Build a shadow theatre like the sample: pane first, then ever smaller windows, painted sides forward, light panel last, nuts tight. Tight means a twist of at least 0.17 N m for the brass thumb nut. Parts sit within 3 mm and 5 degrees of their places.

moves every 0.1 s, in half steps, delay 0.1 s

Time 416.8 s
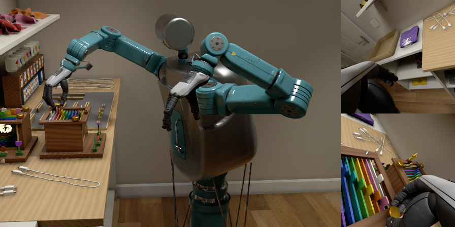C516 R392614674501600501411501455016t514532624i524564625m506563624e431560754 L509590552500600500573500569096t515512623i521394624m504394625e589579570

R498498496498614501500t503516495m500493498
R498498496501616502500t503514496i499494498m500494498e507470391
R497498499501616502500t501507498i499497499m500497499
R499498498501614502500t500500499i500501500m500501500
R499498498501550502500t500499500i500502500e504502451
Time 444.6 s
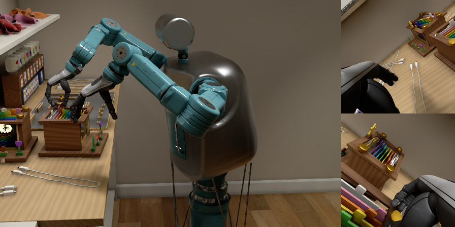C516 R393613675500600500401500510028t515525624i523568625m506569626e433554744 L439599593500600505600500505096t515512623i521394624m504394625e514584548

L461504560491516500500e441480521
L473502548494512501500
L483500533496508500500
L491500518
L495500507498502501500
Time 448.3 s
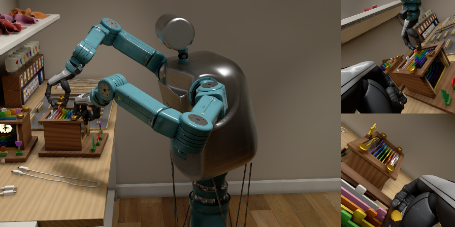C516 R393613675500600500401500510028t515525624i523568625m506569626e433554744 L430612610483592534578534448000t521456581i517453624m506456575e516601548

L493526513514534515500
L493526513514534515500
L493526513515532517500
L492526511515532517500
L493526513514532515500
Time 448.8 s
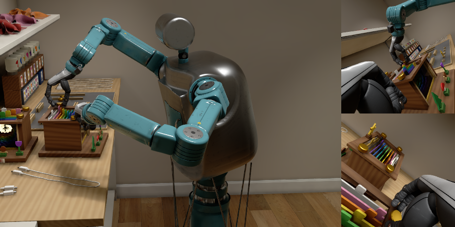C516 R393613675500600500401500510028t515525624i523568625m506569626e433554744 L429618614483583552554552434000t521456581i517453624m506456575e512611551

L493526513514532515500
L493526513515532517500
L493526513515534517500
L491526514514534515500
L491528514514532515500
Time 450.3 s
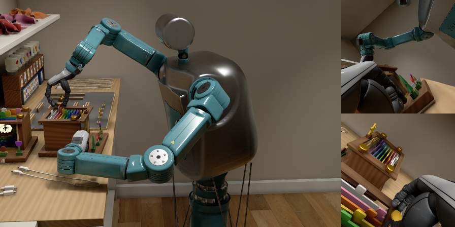C516 R393613675500600500401500510028t515525624i523568625m506569626e433554744 L426643630500564577500577436000t521456581i517453624m506456575e492632572

L500512500
L499510498
L500508500
hold
hold
R502500508500484500500m500499500
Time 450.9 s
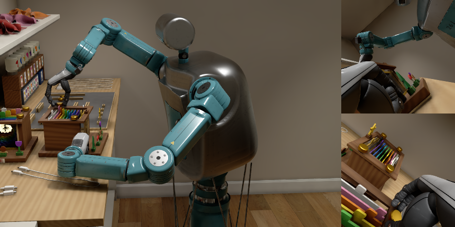C516 R393613675500600500401500510028t515525624i523568625m506569626e433554744 L426644630500563577500577437000t521456581i517451625m506456575e492633572

R504500512500466500500e505504545 Li500502499
R503500510500440500500e505514563
R502500504502418499500e503528571
R498500501501408497500
R498500501499412498500t500502500i500497500m500497500
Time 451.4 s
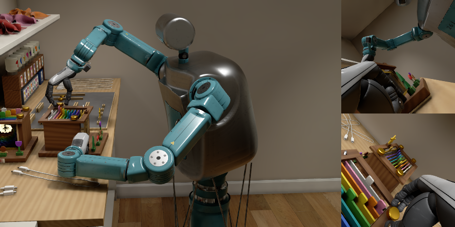C516 R394613677500600501408500461027t515525624i523568625m506568626e433560760 L426644630500563577500577437000t521456581i517452624m506456575e492633572

R498500501498444501500t500504500i500495500m500495500
R499502498i500495500m500495500
R501504497500510500500t500504501i500499500m500499500
R502506499500530500500t500504500i500501499
R502504499502552499500t501505498i500496499m500495498e503468467
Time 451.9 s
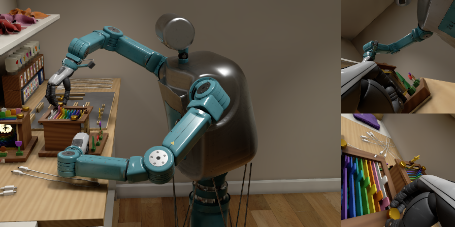C516 R394613677500600500419500441021t515530625i524565625m506566626e433563762 L426644630500563577500577437000t521456581i517452624m506456575e492633572

R499502498502570499500t502516494i499489497m500488495
R498500496500578500500t503524490i498485496m500484493 Li500500499
R499500498500580500500t504528489i497485495m499483493e501466432
R499500498501576502500t507528489
R497500499501570502500
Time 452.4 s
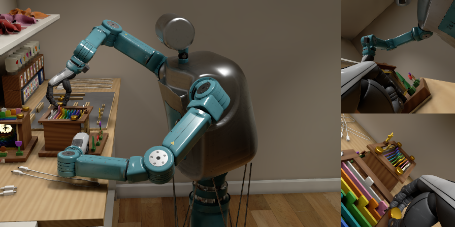C516 R394614676500600500400500498015t510532623i524561625m506564626e433554747 L426644630500563577500577437000t521456581i517452624m506456575e492633572

R496500502502566499500t509525489i498489496m499483492 Li500500499
R498498505502560499500t506519493i499494498m500487495e505488444
R501498506502530499500t501507498i500500499m500495498
R502498508500500500500t496498500i500503501m500499500 Li500500499
R502498508499478498500t494496501i500505501m499501500
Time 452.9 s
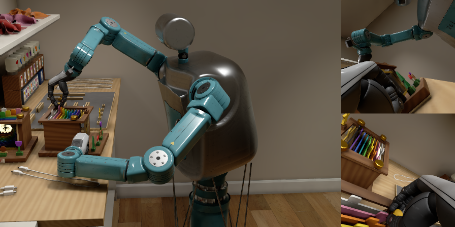C516 R393614675500600500408500539012t517534623i523556623m507566626e433552737 L426644630500563577500577437000t521456581i517451625m506456575e492633572

R502498508500466500500t495497500i500505501m499502500
R501496506500462500500t497498500m500502500 Li500500499
R500496504500458500500t498499499i500503500m500502500
R499498503499446498500t498499499i500503500e501512555 Li500500499
R499500503499432498500t498499499 Li500499500
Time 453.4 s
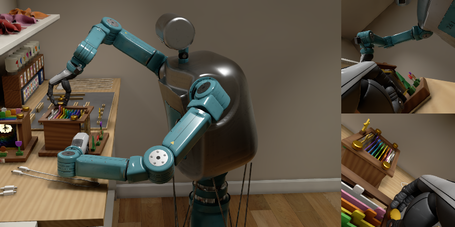C516 R394613677500600500400500508022t512528624i523563625m506568626e433554748 L426644630499563577500577437000t521456581i517451625m506456575e492633572

R498500501500426500500i500501500
R498500501500424500500 Li500499500
R498500501500424500500e501530551 Li500498500
R498500501500430500500t504500501i501500501m501496499 Li500498500
R499500498500456500500t504498501i501498501m501493499
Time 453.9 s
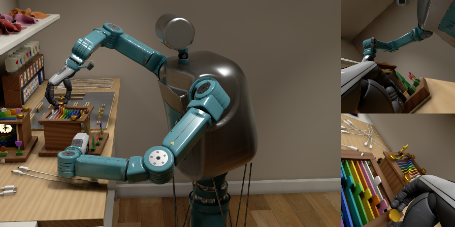C516 R394613677500600500418500443025t511527623i523565625m506569626e434562763 L426644630499564577500577436000t521456581i517451625m506456575e492633572

R499502498500486500500i500497500
R501504497500510500500i500495500m500495500 Li499498500
R502506499500530500500t501504500i499498500m499499500
R501504497500552500500t502515496i499494498m499495497 Li499498500
R499502498500570500500t503525492i498490496m499490495e502464452
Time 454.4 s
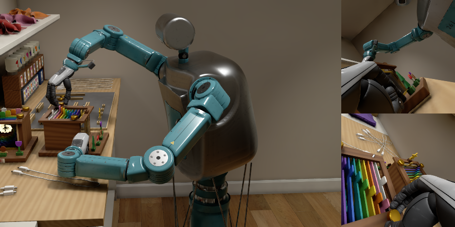C516 R394614677500600500416500445020t515526624i524561625m506562626e433561760 L426645630500564577500577436000t521456581i517450625m506456575e492633572

R499500498500578500500t503524492m499488494
R498500496500580500500t504525491i499491496m499486493 Li500498500
R497500499500576500500t504524491m499484493e501472428 Li500498500
R497496499500570500500t502525490i499492497m500482492
R498498501500566500500t502522492i499496499m500483493
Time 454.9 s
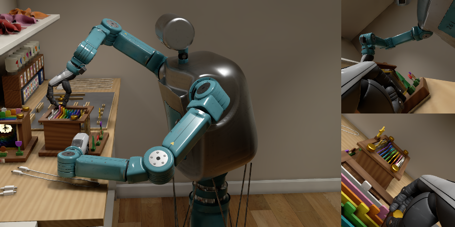C516 R394614676500600499401500517009t517534622i523553622m506563625e433553743 L426645630499564577500577436000t521456581i517449625m506456575e492633572

R499500503502558499500t500516495m500486495
R499500503502528499500t498501500i500502501m499495498
R500502504502498499500t498495501i501504501m499500499
R501500506500476500500t499495501i501505501m499501499
R503500505500466500500t499495500i501504500m499501499e503498537
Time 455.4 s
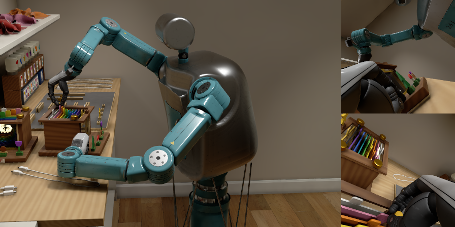C516 R393614676500600500407500537010t517534623i523553622m506565626e433553739 L426645630499564577500577436000t521456581i517449625m506456575e492633572

R503498505500462500500t499496500i500504500m499502499
R500498504500462500500t498496500i500503500m499503500 Li499499499
R501500502500476500500m500502500
hold
hold
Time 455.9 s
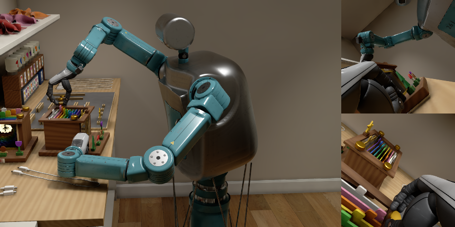C516 R394613677499600500401499511021t515527623i523558622m505568625e433553746 L426645630499564577500577436000t521456581i517449625m506456575e492633572

hold
R498500501t500498500i501505501m500502500 Li500500499
Rt500496501i501509502m500503500
Rt500496501i500510502m501503500
Ri500508502
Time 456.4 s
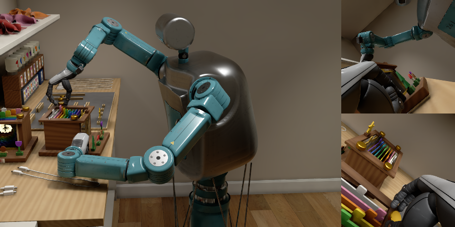C516 R394613677500600500401500511029t515524624i524566624m506570625e433553746 L426645630500564577500577436000t521456581i517449625m506456575e492633572

R499498498
R502484499 Li500500499
R507472501t500499500i500501500
R531476504i500501500
R556490507e515480512 Li500500499
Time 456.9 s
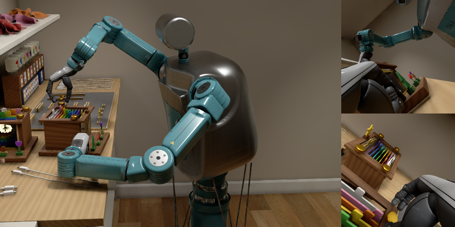C516 R398609678499600500401499511033t515523624i524571625m506571625e435551747 L426645630500563577500577437000t521456581i517449625m506456575e492633572

R558504508e514482511
R544514507 Li500500499
R524524503
R507524501499500498500
R500518500
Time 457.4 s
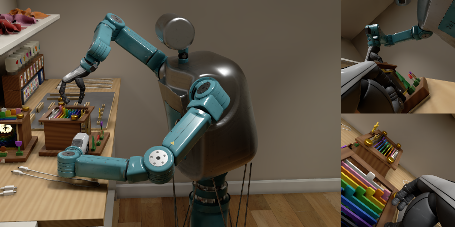C516 R406613679499600500401500511034t515522624i524571625m506571625e436550748 L426645630500563577500577437000t521456581i517449625m506456575e492633572

hold
hold
R499502498502484499500
R499500498502464499500t501507499i500497499m500497499
R499500498499438498500t502516496i499492498m500493498
